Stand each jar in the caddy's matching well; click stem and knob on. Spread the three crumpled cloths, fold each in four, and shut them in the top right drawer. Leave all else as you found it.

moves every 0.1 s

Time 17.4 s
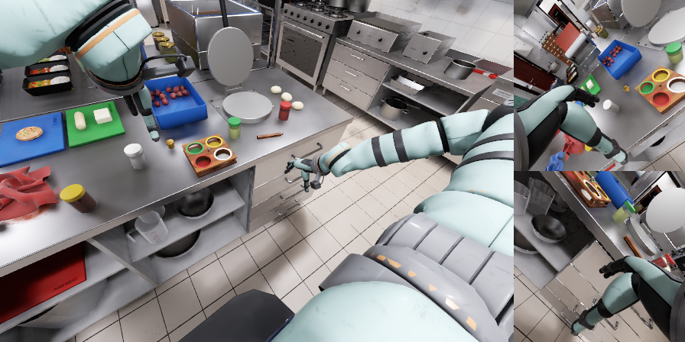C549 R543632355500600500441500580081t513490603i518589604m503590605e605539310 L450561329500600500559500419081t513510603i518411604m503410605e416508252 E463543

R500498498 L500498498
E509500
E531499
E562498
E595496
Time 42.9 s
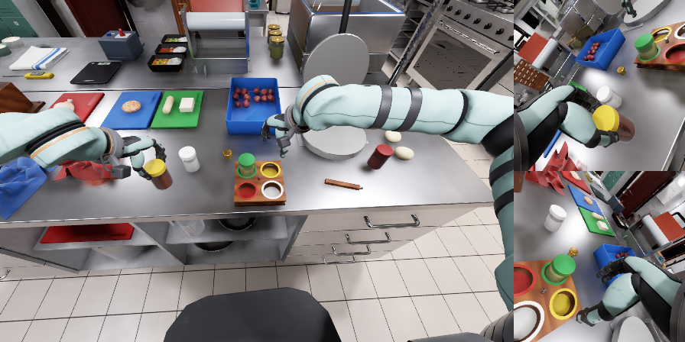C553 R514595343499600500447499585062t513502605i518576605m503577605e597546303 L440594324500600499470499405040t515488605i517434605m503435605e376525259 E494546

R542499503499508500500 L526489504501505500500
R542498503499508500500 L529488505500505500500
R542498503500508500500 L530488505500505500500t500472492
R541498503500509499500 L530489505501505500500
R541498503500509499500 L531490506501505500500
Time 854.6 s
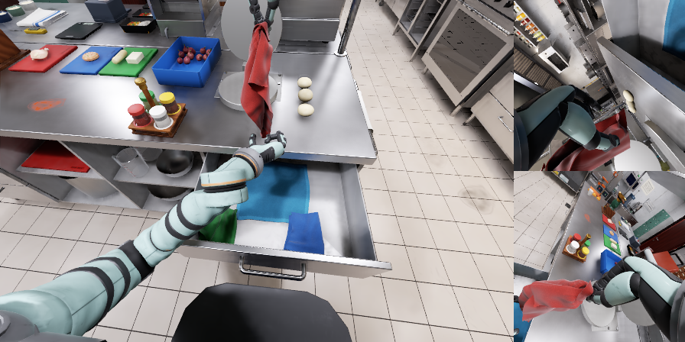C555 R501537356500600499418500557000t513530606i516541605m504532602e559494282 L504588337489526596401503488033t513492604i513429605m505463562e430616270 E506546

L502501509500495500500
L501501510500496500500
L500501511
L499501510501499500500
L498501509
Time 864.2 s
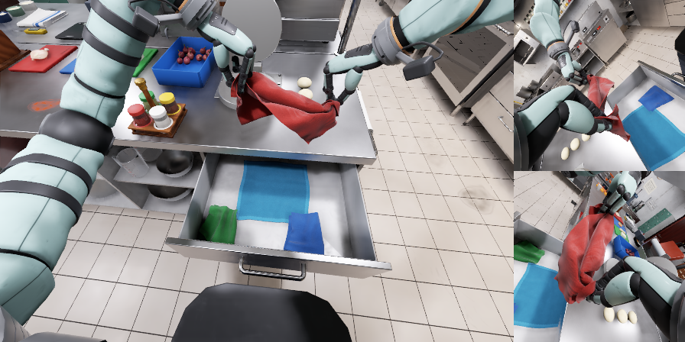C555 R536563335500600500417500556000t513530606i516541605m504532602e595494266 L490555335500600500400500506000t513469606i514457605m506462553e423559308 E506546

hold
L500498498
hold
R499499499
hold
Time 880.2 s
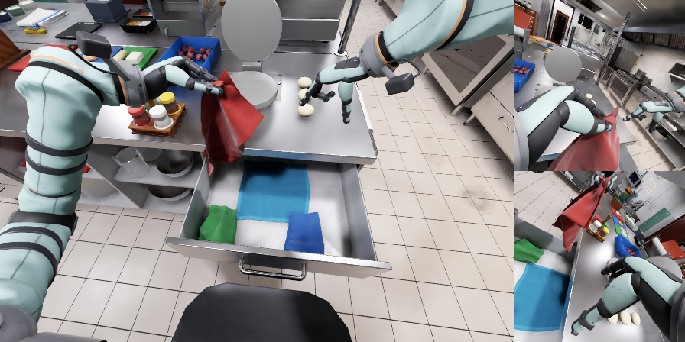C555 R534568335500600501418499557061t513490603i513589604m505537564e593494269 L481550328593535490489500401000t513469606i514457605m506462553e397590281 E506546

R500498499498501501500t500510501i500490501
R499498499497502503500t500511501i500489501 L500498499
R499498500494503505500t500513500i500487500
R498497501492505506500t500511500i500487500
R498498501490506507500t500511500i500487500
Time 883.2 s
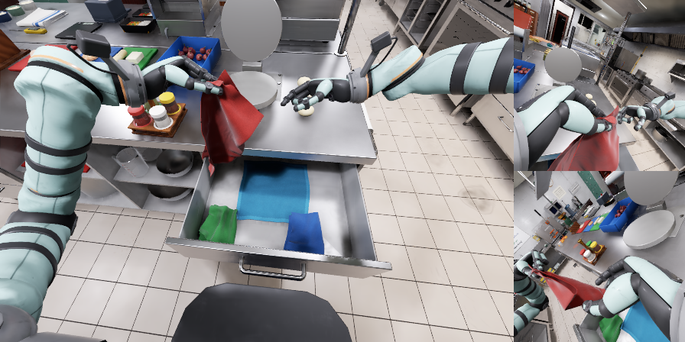C555 R515564334416515448456537582020t513517604i513562605m505537562e600520282 L481550328593535489489500401000t513469606i514457605m506462553e397590281 E506546

R485500492490506508500
R488500494492505506500e496504503
R492499495495503504500e496500503
R495499496497501502500e497500502
Re497500502
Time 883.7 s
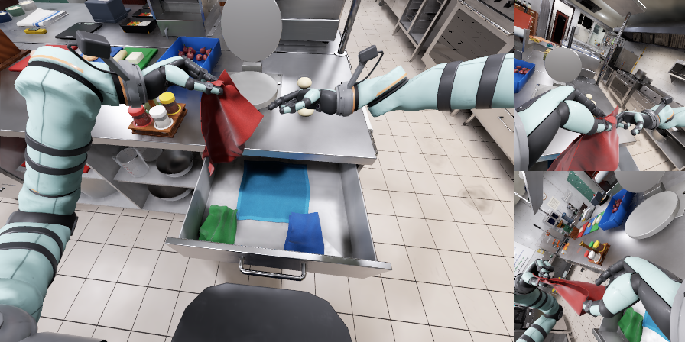C555 R509564332412501453458543580020t513517604i513562605m505537562e600522283 L481550328593535490489500401000t513469606i514457605m506462553e397590281 E506546

R500499499
hold
hold
R499498498
R497498497
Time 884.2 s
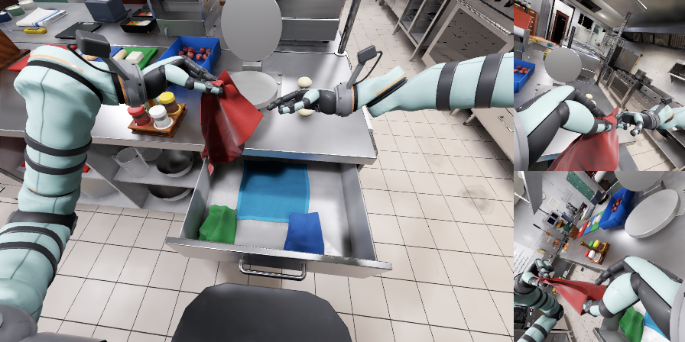C555 R509564332412500453458544579020t513517604i513562605m505537562e599522283 L481550328593535490489500401000t513469606i514457605m506462553e397590281 E506546

R494498495
R492498494
R490499493501501500500
R489499492
R488499492
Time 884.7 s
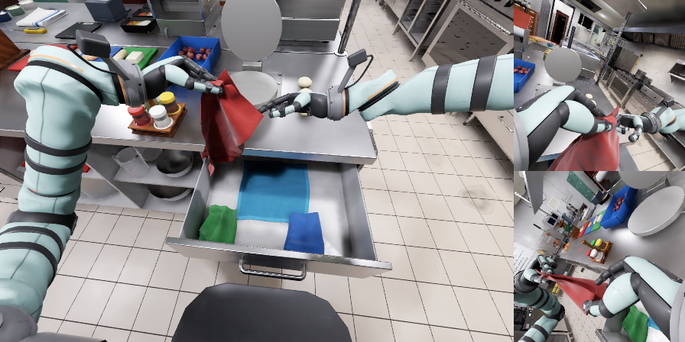C555 R504564329411500454458543580020t513517604i513562605m505537562e599522283 L481550328593535489489500401000t513469606i514457605m506462553e397590281 E506546

R488498492
R489499493
R491499494e495500504
R494498496e493497502
R497498497e495497502
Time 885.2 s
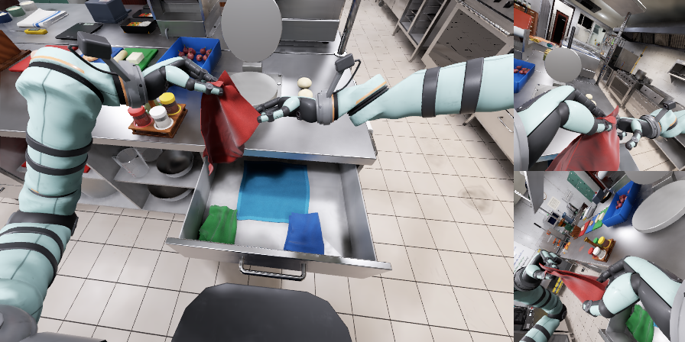C555 R499564327411500454458543580020t513517604i513562605m505537562e597522285 L481550328593535490489500401000t513469606i514457605m506462553e397590281 E506546

Re497498501
R500498498
hold
hold
R500499499
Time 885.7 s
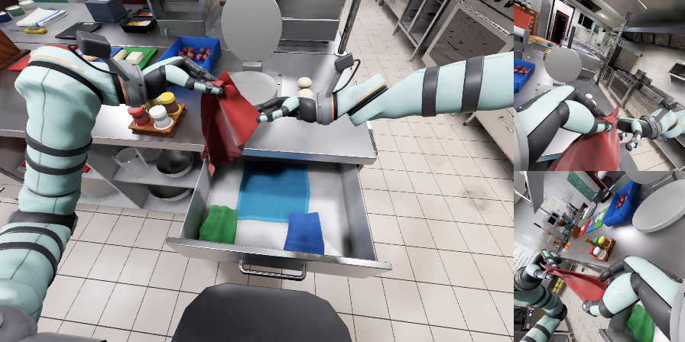C555 R498564326411500454458543580020t513517604i513562605m505537562e596521285 L481550328593535490489500401000t513469606i514457605m506462553e397590281 E506546

Rt500501500i500499500
Rt500505500i500495500
hold
Rt500504500i500495500
Rt500504500i500495500
Ri500495500
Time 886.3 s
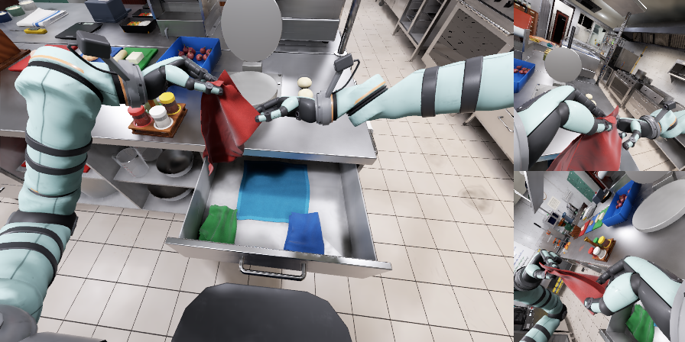C555 R498564326411500454458543580012t513522604i513556606m505537562e596521285 L481550328593535490489500401000t513469606i514457605m506462553e397590281 E506546

Rt500504500i500494500
Ri500494500
Rt500504500i500494500
Rt500504500i501494500
Rt500504500i501494499
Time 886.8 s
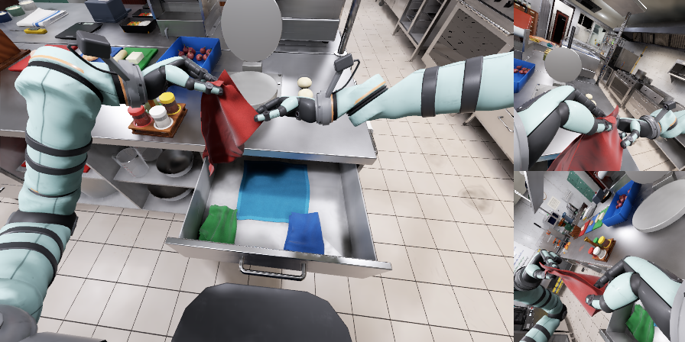C555 R498564326411500454458543580003t513527604i513547606m505537562e596521285 L481550328593535490489500401000t513469606i514457605m506462553e397590281 E506546

Rt500504500i501494499
Rt500504500i501495499
Rt499504500
Rt500505500i501496499
Rt500506500i500495499
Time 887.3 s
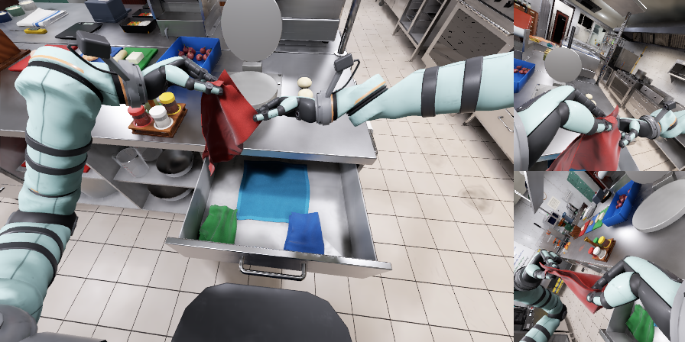C555 R498564326411500454458543580000t513530605i515543606m505537562e596521285 L481550328593535489489500401000t513469606i514457605m506462553e397590281 E506546

Rt500507499
Rt500506499i500498499
Rt500508497i501493497m500500499
Rt501511496i502488496m500500497
Rt501512495i502487495
Rt501512496m500500497
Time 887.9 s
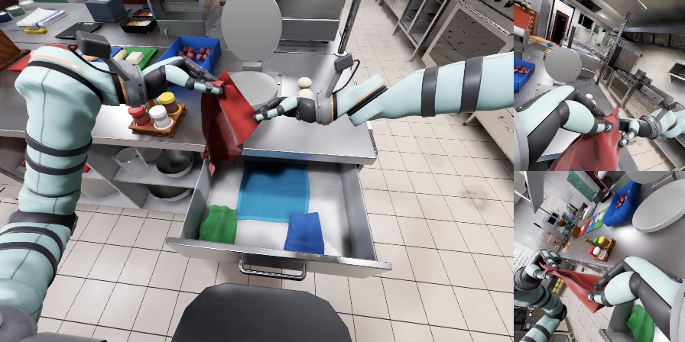C555 R498564326411500454458543580000t513532605i514543606m505537560e596521285 L481550328593535490489500401000t513469606i514457605m506462553e397590281 E506546

Rm500500497
hold
Rm500500497
hold
Rm500500498
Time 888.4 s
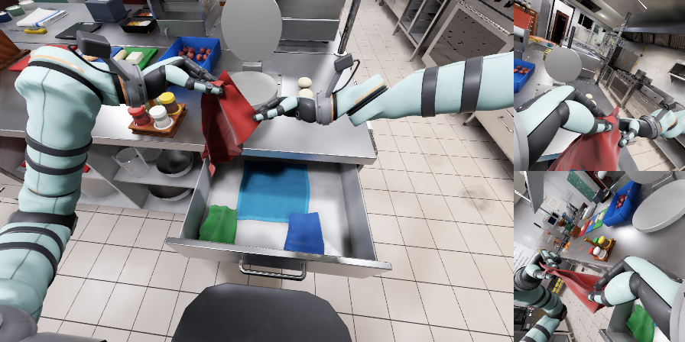C555 R498564326411500454458543580000t513532605i514543605m505537556e596521285 L481550328593535489489500401000t513469606i514457605m506462553e397590281 E506546

Rm500500498
Rm500500498
Rm500500498
Rm500501498
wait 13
R501498499501500500500 L501499499
R502498499502501498500 L502500499501500501500
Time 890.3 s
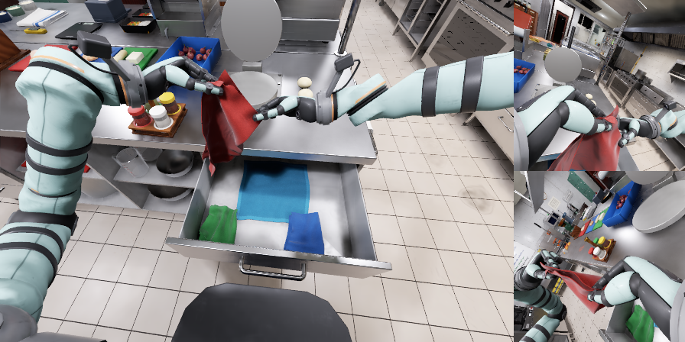C555 R499564326411501454459542581000t513532605i514543606m505538553e596521285 L481550328593535490489500401000t513469606i514457605m506462553e397590281 E506546

R504498498503502496500 L503501499501500503500
R505498498504503495500 L503502499500500504500
R506498499506503493500 L504504499500500505500
R506499499506504492500 L504505499501500505500
R506499499506504491500 L504504500501500505500
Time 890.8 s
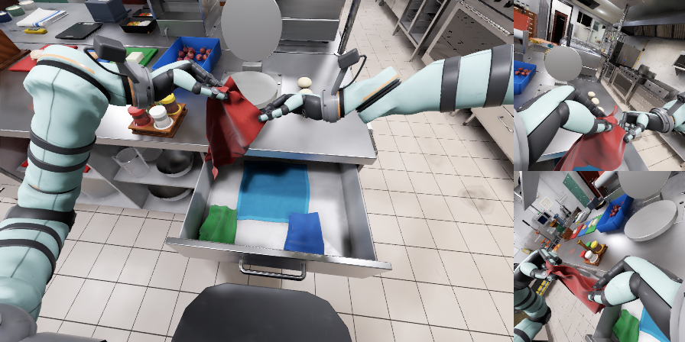C555 R501565327410516460469539587000t513532605i514543605m505538553e598516282 L483553329590542490489500401000t513469606i514457605m506462553e397588283 E506546

R506498499506504491500 L505504500501500505500
R507498499507504492500 L505504500501500506500
R506499498507503492500e497484493 L505505499501500506500
R506499498506503491500e495484494 L505504499501500505500
R506498499506504491500e498489494 L504504499501500505500
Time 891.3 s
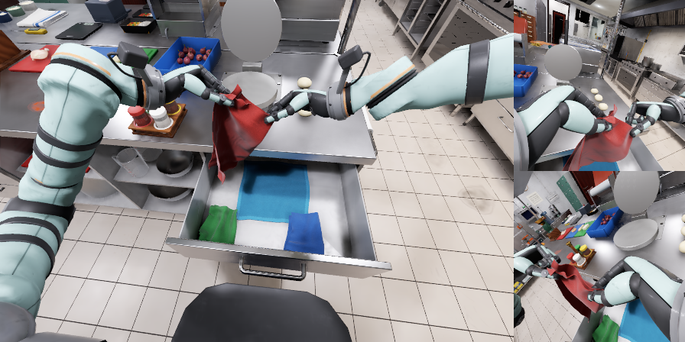C555 R505566327411535470481533593000t513532605i514543605m505538553e598509278 L486557329585551491489500401000t513469606i514457605m506462553e397586285 E506546

R506498499506504492500e499490494 L504504500500500505500
R506498499506504492500e497489494 L505505500500500505500
R506498499506504491500e497489494 L505504500501500506500
R506499498506504491500 L505505499501500506500
R506499498507504492500 L505504499501500505500
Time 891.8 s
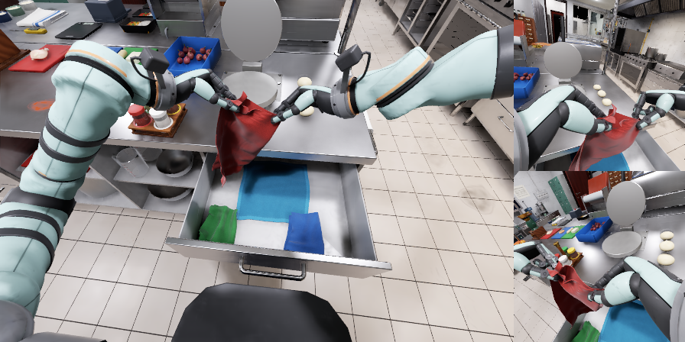C555 R508566327416551482493523597000t513532605i514543605m505538553e597503273 L488560330580560491489500401000t513469606i514457605m506462553e398583288 E506546

R506499499507504492500e500497497 L505504499501500505500
R506499499506504491500e502499497 L505504500501500505500
R506499498506504491500e503501498 L505505500501500505500
R506499498506503492500e502500498 L505505500501500505500
R505498499506503492500 L504504499501499506500
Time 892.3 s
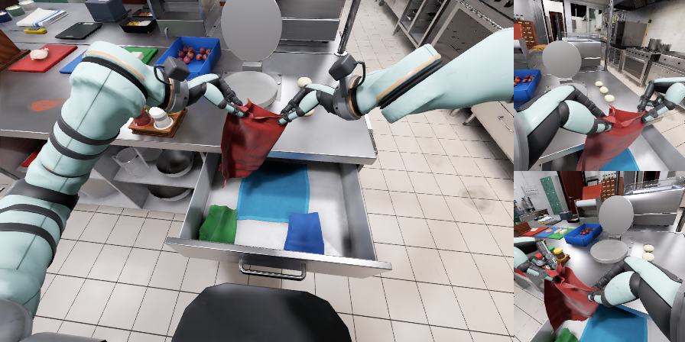C555 R512566328425566494503512599000t513532605i514543605m505538553e599502271 L490564330573567492489501401000t513469606i514457605m506462553e400581290 E506546

R505498499506504492500 L504504499500499506500
R505499498506504492500 L504504499500500505500
R505500498506504492500 L504504499501501504500
R505499499505503493500e500501501 L504503500501500504500
R503499499503502495500e502504502 L503502500500500503500
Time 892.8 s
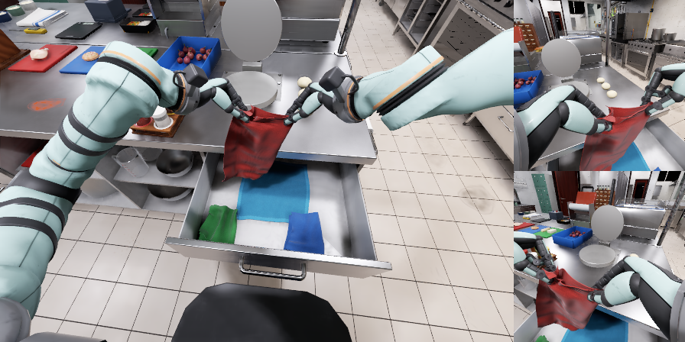C555 R514567328435576506510501599000t513532605i514543605m505538553e599501270 L492567331567574493489500401000t513469606i514457605m506462553e402578293 E506546

R502499499502501498500 L502500499500500502500
R501499499501501499500
hold
R500498498
hold
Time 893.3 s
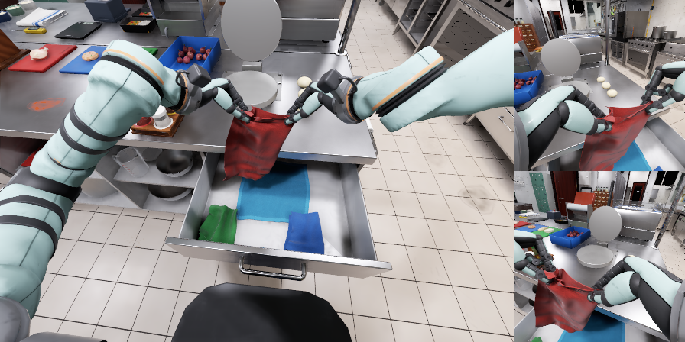C555 R515567328436577508512500599000t513532605i514543605m505538553e599501270 L493567330566574493489500401000t513469606i514457605m506462553e402577294 E506546

hold
hold
hold
hold
hold
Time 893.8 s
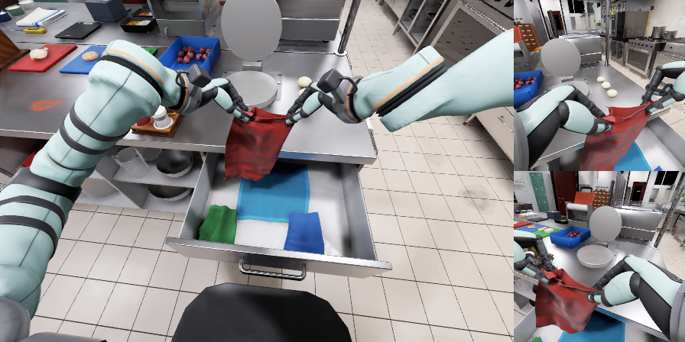C555 R515567328436577508511500599000t513532605i514543605m505538553e599501270 L493567330566574493489500401000t513469606i514457605m506462553e402578294 E506546

hold
hold
hold
hold
Le495493499
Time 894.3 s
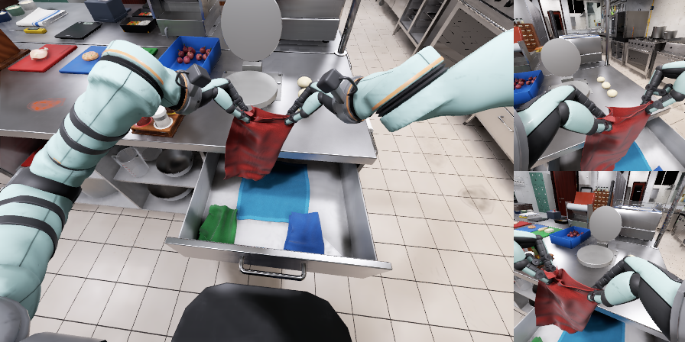C555 R515567328436576508511500599000t513532605i514543605m505538553e599501270 L493567330566574493489500401000t513469606i514457605m506462553e402578294 E506546

Le484475499
Le477460499
Le478455498
Le482454497
Le487455496
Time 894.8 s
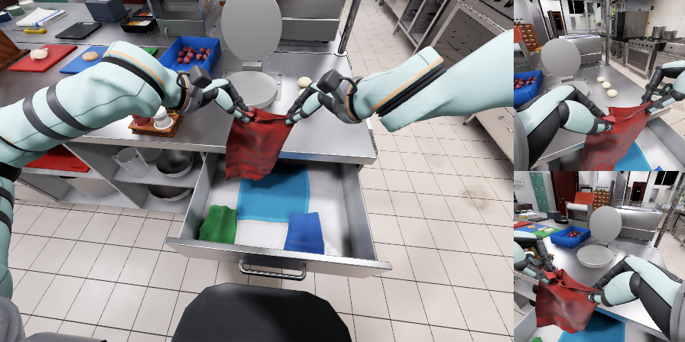C555 R515567328436577508511500599000t513532605i514543605m505538553e599501270 L493567330566574493489500401000t513469606i514457605m506462553e392558293 E506546

Le490458495
Le494471496
hold
hold
hold
hold
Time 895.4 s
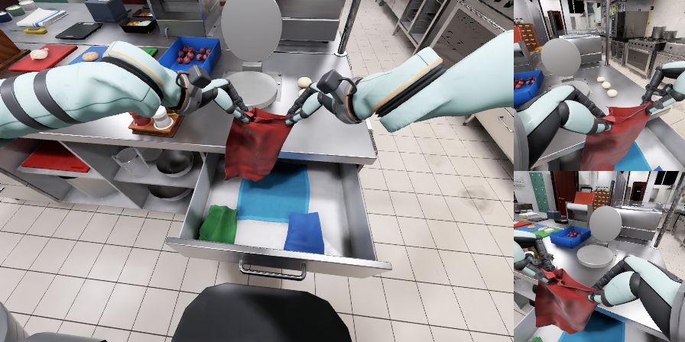C555 R515567328436577508511500599000t513532605i514543605m505538553e599502271 L493567331567574493489500401000t513469606i514457605m506462553e390546291 E506546

R500500499 L500500499
R500503500 L500503500
R501506501 L500508502
R501510503500500499500 L500512503
R500513504 L500514504
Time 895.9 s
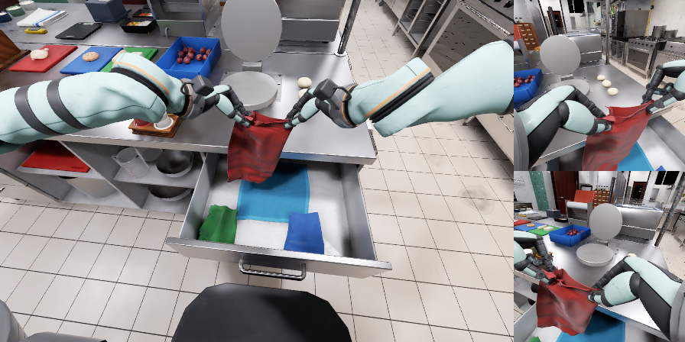C555 R515571329437577507511500599000t513532605i514543605m505538553e599504273 L493572332566574493489500401000t513469606i514457605m506462553e390548291 E506546

R500514504500500499500 L500516504
R500514504 L500517504
R500514504500500499500 L500517504
R501515504 L501516504
R501515505500500499500 L500517504
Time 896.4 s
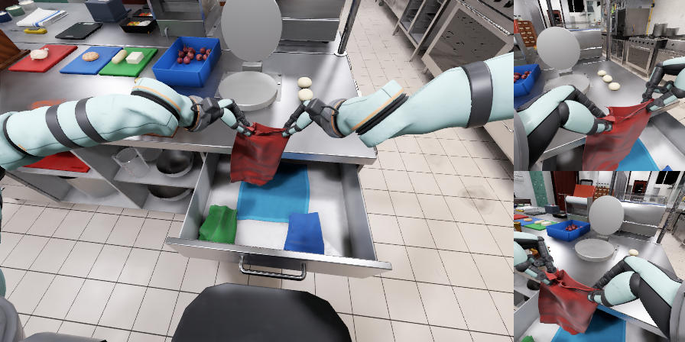C555 R515580332438578507511500599000t513532605i514543605m505538553e599511278 L493582335566574493489500401000t513469606i514457605m506462553e390555291 E506546

R500515505 L500517504
R500515504500500499500e501517509 L500517505
R500514504e500519509 L500517505
R501514504500500499500 L500517504
R501515505 L500517504
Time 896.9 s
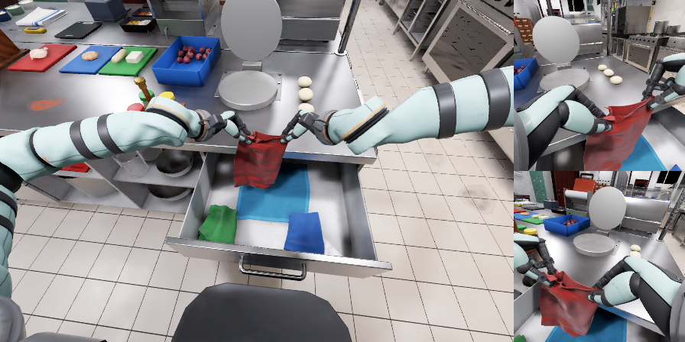C555 R515589335439579507511500599000t513532605i514543605m505538553e598519282 L493592338566574493489500401000t513469606i514457605m506462553e391562291 E506546

R500515505501500499500 L500516505
R500515504500500498500 L500517504
R501514504 L500517504
R500513503 L500515504
R500510503 L501513503e504505501
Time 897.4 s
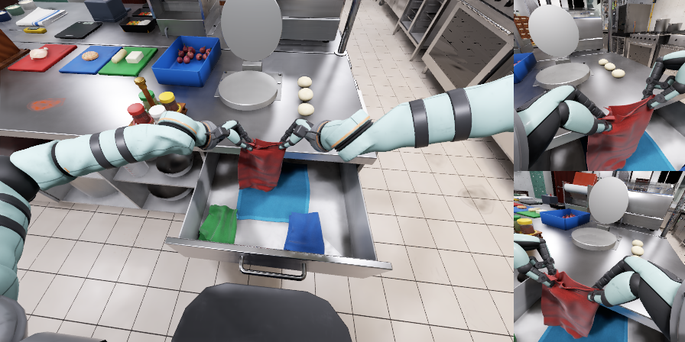C555 R515597338441580506511500599000t513532605i514543605m505538553e597526286 L493601341567574493489500401000t513469606i514457605m506462553e393568290 E506546

R501506502501500499500 L500508502e503502501
R501504500 L500504500
R500501499 L500501499
R500498499500500500500
L500499499
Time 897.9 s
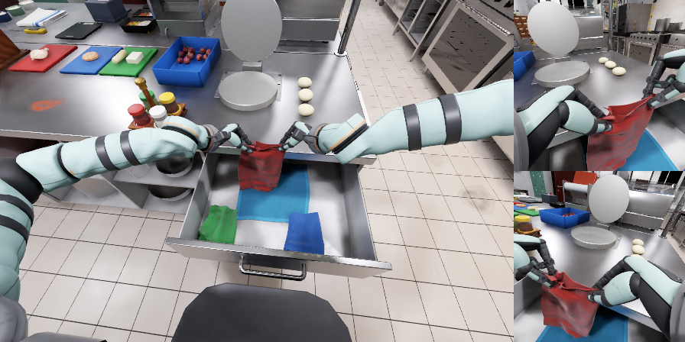C555 R515600339442581507511500599000t513532605i514543605m505538553e596528287 L493604342567574493489500401000t513469606i514457605m506462553e393569291 E506546

hold
hold
hold
L500498499
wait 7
R500499498 L500499498
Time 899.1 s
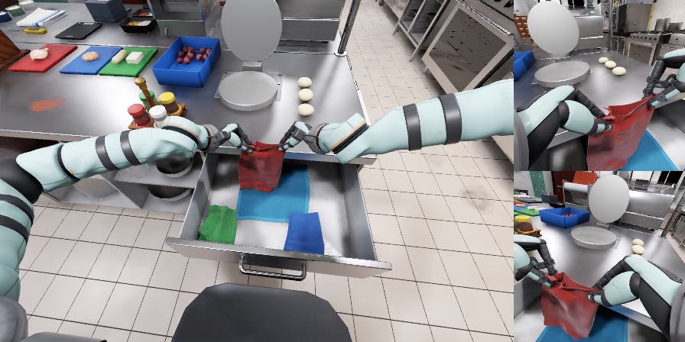C555 R515600339442581507511500599000t513532605i514543605m505538553e596528287 L493604342566574493489500401000t513469606i514457605m506462553e393569291 E506546

R500500496 L500500496
R500502494 L500502493
R501504492 L500504491
R500505489e504511500 L500505490
R500506488e507514499 L499506489
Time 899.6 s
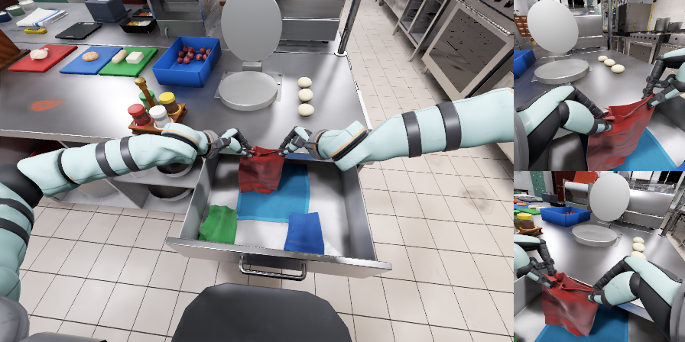C555 R514602336442581507511500599000t513532605i514543605m505538553e598531287 L493606338566574493489500401000t513469606i514457605m506462553e392571289 E506546

R500506488e506515499 L499506488
R500507488e506515499 L500506488
R500507489e505515499 L500507489
R500507489e505515499 L499508489
R500507489e503515499 L499507489
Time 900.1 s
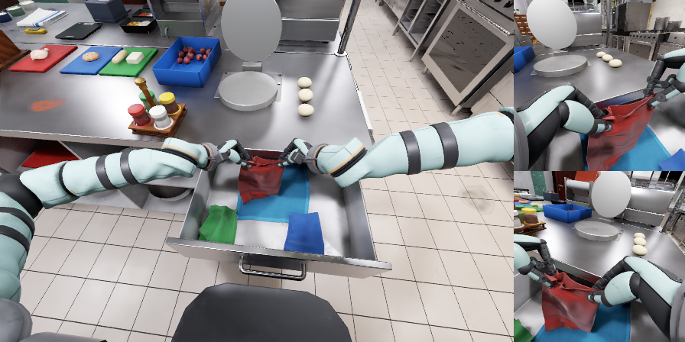C555 R514606331442581507511500599000t513532605i514543605m505538553e601539286 L492610333567574493489500401000t513469606i514457605m506462553e391575286 E506546

R499508489e504516499 L499507489
R499507489499500501500e504516498 L499507490
R500508490e504515498 L499508489499500500500
R500508490e501511499 L499507489
R499508490499500500500e501512499 L499508490499500501500
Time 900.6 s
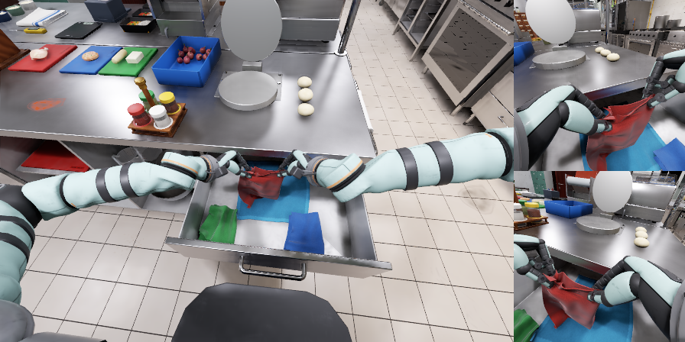C555 R514612325441581506511501599000t513532605i514543605m505538553e603546285 L492616327567574492489499401000t513469606i514457605m506462553e390579282 E506546

R499508490 L499508490
R499508490499500500500 L499508490499500500500
R500508490499500500500e502513498 L499508490498501500500
R500508490498500500500e502514497 L499508490498501501500
R499508490498500500500e501512498 L499508490498500501500
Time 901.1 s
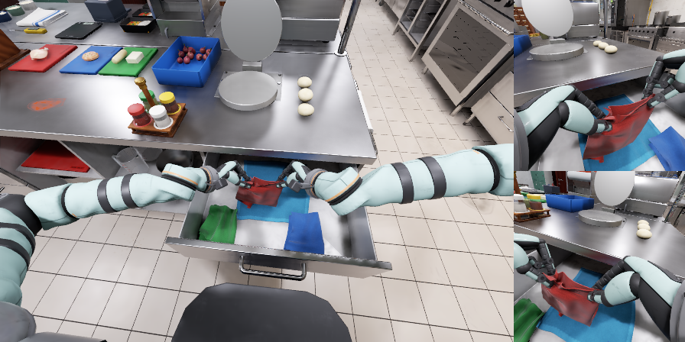C555 R513617320441581504511503599000t513532605i514543605m505538553e604553284 L491621322566575490488497401000t513470606i514457605m506462553e389582280 E506546

R499508490498500500500 L499508490
R499509490 L499509490498500501500
R499508490498500500500e502512497 L499508491498500501500
R500509490e503515495 L499508491498500501500
R500508491498500501500e503514495 L500508490498500501500
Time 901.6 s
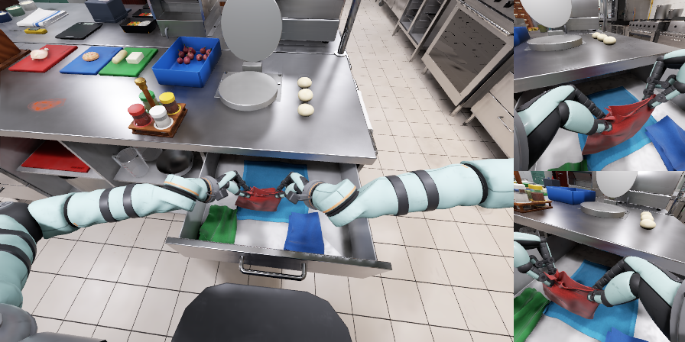C555 R513623315441581501511507599000t513532605i514543605m505538553e605560283 L491626318565575487489493401000t513470606i514457605m506462553e389585277 E506546

R500508491498500501500e501511496 L500508490498500501500
R499508490498500500500e500509498 L499508490
R499508490498500500500 L499509490498500500500
R499509491498500500500 L499509490498500501500
R499509491498500500500 L499508491498500501500
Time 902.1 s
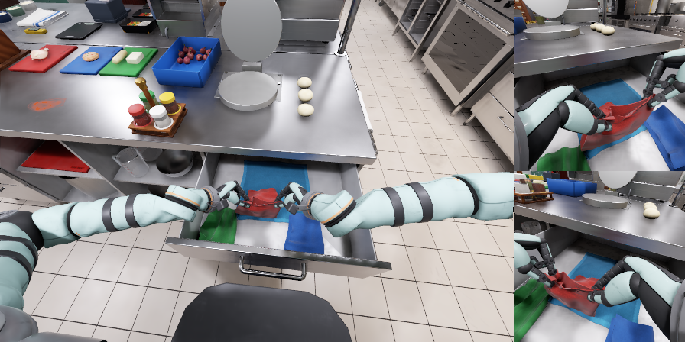C555 R512627311441581498511510599000t513532605i514543605m505538553e605566281 L490631313564575485489490401000t513470606i514457605m506462553e389588275 E506546

R500508490498500500500 L499508491498500501500
R500507491 L499507491
R500506492499500500500e501509496 L499506492499501500500
R500504495e502509495 L500504494
R500502496499500500500e502508495 L500502497499500500500
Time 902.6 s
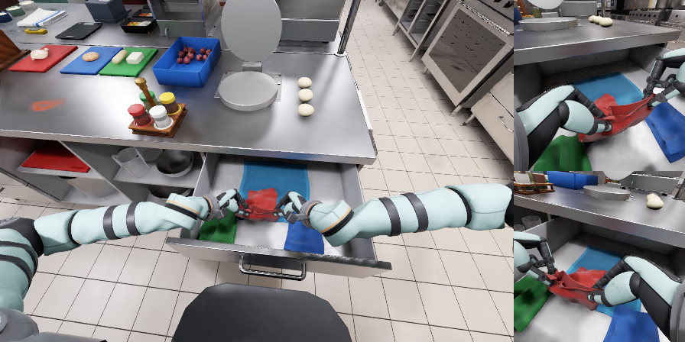C555 R512633306441580496511513598000t513532605i514543605m505538553e605571280 L490636309563575482488487402000t513470606i514457605m506462553e389590272 E506546

Re501505497 L500500498
hold
hold
hold
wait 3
R500499501 L500499500500500501500
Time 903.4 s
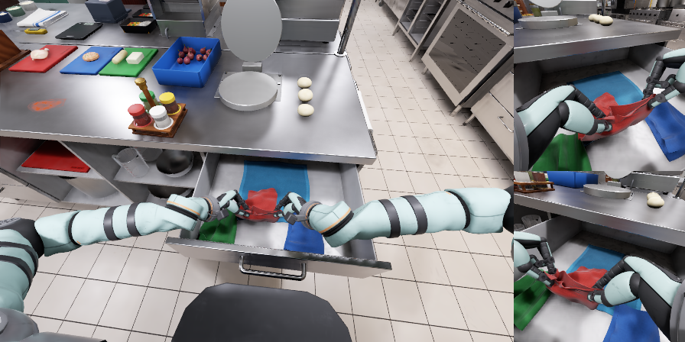C555 R512633306441580495511514598000t513532605i514543605m505538553e605572279 L490636308563575482489486402000t513470606i514457605m506462553e389590272 E506546

R500500502 L500500502499500501500
R501501504498500500500 L500501504
R501502507 L501502506498500501500
R501503509497500501500 L501503508497500501500
R501504510497499501500 L501503509497500501500
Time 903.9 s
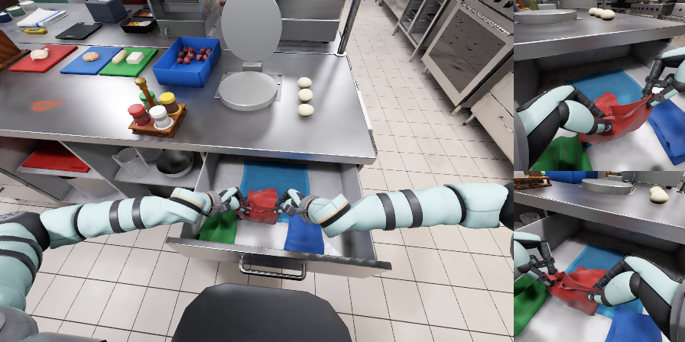C555 R512635310440580492511518598000t513532605i514543605m505538553e604571280 L490638312562575479489482402000t513470606i514457605m506462553e390589275 E506546

R501505510497500500500 L501503509497500501500
R501505510497500500500 L501503509497500501500
R501504510497500500500 L500504509497500501500
R502504510497500500500 L500504509497500502500
R502505510497500500500 L501504509497500502500
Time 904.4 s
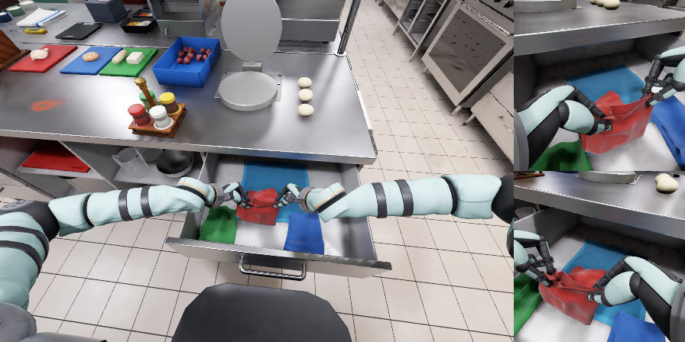C555 R512638316440579487511524597000t513532605i514543605m505538553e602569282 L490641317560575474489476404000t513470606i514457605m506462553e393587280 E506546

R501505510497500500500e494494507 L501503509497500501500
R501505509497500500500e493494507 L501504509498500501500
R501505509497500500500e493496506 L501504509498500501500
R501505509498500500500e493497506 L501504508497500501500
R501506509498500500500 L501505508497500501500e507494511
